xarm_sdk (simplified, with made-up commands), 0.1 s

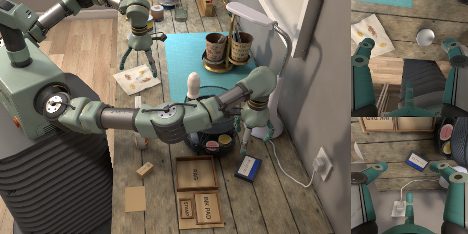R 470 -625 215, 0 0 -100, 93 37 0, 94, tips 0 -57 147, 47 27 147, -47 27 147. L 445 -81 225, 0 0 -100, 0 -100 0, 142, tips 0 82 147, 71 -41 147, -71 -41 147. Base. Camera -227 -1061 1065, 47 55 -69, 76 -65 0
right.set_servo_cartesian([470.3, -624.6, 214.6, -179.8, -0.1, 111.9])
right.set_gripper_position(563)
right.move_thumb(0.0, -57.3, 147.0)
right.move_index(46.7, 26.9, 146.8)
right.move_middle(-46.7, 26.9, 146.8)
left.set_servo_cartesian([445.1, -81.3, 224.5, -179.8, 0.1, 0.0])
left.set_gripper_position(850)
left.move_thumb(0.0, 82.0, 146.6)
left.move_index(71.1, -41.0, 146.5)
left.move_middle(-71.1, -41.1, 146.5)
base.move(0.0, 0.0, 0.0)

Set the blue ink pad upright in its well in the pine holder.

right.set_servo_cartesian([489.2, -621.2, 143.7, -180.2, 0.0, 111.7])
right.set_gripper_position(549)
right.move_thumb(0.0, -56.3, 147.0)
right.move_index(43.7, 24.9, 146.8)
right.move_middle(-43.7, 24.9, 146.8)
left.set_servo_cartesian([445.3, -80.8, 224.6, -179.9, 0.1, 0.0])
base.move(0.0, -0.1, 0.0)
